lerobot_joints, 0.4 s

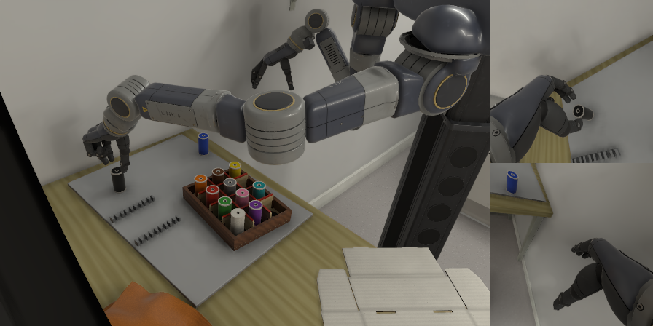R joints 95 9 -54 137 31 -108 -21, 324 -316 112, 0 0 -100, 100 0 0, 96, tips 15 -12 123, 21 106 124, 4 106 125, -13 107 122, -28 104 102. L joints 23 82 -93 47 95 -47 -15, 696 130 88, 0 0 -100, -82 57 0, 40, tips 15 -19 124, 23 -74 125, 7 -74 125, -10 -40 66, -21 -39 59. Torso joints 571. Base. Camera 384 872 627, 1 -82 -57, -100 -5 5
{"right_j1.pos": 95.0, "right_j2.pos": 8.6, "right_j3.pos": -54.2, "right_j4.pos": 136.7, "right_j5.pos": 31.0, "right_j6.pos": -107.7, "right_j7.pos": -20.6, "right_grip.pos": 100, "right_thumb_x.pos": 14.9, "right_thumb_y.pos": -12.0, "right_thumb_z.pos": 123.1, "right_index_x.pos": 21.1, "right_index_y.pos": 105.6, "right_index_z.pos": 124.2, "right_middle_x.pos": 3.9, "right_middle_y.pos": 106.3, "right_middle_z.pos": 125.3, "right_ring_x.pos": -12.6, "right_ring_y.pos": 106.7, "right_ring_z.pos": 121.6, "right_little_x.pos": -28.2, "right_little_y.pos": 104.3, "right_little_z.pos": 102.2, "left_j1.pos": 23.3, "left_j2.pos": 82.4, "left_j3.pos": -92.7, "left_j4.pos": 46.9, "left_j5.pos": 95.1, "left_j6.pos": -46.9, "left_j7.pos": -14.8, "left_grip.pos": 42, "left_thumb_x.pos": 15.2, "left_thumb_y.pos": -18.7, "left_thumb_z.pos": 124.2, "left_index_x.pos": 23.4, "left_index_y.pos": -74.2, "left_index_z.pos": 125.2, "left_middle_x.pos": 6.6, "left_middle_y.pos": -74.2, "left_middle_z.pos": 125.3, "left_ring_x.pos": -10.2, "left_ring_y.pos": -40.1, "left_ring_z.pos": 66.3, "left_little_x.pos": -21.2, "left_little_y.pos": -39.4, "left_little_z.pos": 59.0, "t1.pos": 571.4, "forward.pos": 0.0, "left.pos": 0.0, "turn_left.pos": 0.0}

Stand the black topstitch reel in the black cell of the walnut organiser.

{"right_j1.pos": 95.1, "right_j2.pos": 8.6, "right_j3.pos": -54.2, "right_j4.pos": 136.7, "right_j5.pos": 31.0, "right_j6.pos": -107.7, "right_j7.pos": -20.6, "right_grip.pos": 100, "right_thumb_x.pos": 14.9, "right_thumb_y.pos": -12.0, "right_thumb_z.pos": 123.1, "right_index_x.pos": 21.1, "right_index_y.pos": 105.6, "right_index_z.pos": 124.3, "right_middle_x.pos": 3.9, "right_middle_y.pos": 106.3, "right_middle_z.pos": 125.3, "right_ring_x.pos": -12.6, "right_ring_y.pos": 106.7, "right_ring_z.pos": 121.6, "right_little_x.pos": -28.2, "right_little_y.pos": 104.3, "right_little_z.pos": 102.2, "left_j1.pos": 23.0, "left_j2.pos": 80.9, "left_j3.pos": -94.2, "left_j4.pos": 45.8, "left_j5.pos": 96.0, "left_j6.pos": -44.7, "left_j7.pos": -16.0, "left_grip.pos": 31, "left_thumb_x.pos": 15.2, "left_thumb_y.pos": -24.9, "left_thumb_z.pos": 124.2, "left_index_x.pos": 23.4, "left_index_y.pos": -67.4, "left_index_z.pos": 125.3, "left_middle_x.pos": 6.6, "left_middle_y.pos": -67.1, "left_middle_z.pos": 125.3, "left_ring_x.pos": -10.3, "left_ring_y.pos": -40.0, "left_ring_z.pos": 66.0, "left_little_x.pos": -21.5, "left_little_y.pos": -39.5, "left_little_z.pos": 58.3, "t1.pos": 571.4, "forward.pos": -0.3, "left.pos": 0.0, "turn_left.pos": 0.0}
